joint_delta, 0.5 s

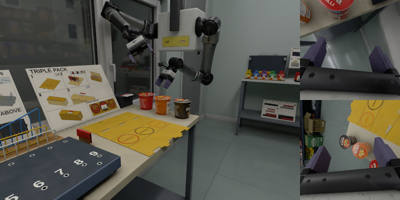R joints 107 17 -125 98 -82 16 55, 557 51 312, 25 65 -72, 45 -74 -51, 94. L joints -23 -6 -32 134 -13 -79 170, 293 12 131, 52 -30 -80, -50 -86 0, 94. Torso joints 485. Base. Camera 1328 600 321, -81 -53 -24, -55 84 0

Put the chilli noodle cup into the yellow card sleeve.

R503499495504493495510500 L495501498502499502501500 B588500500
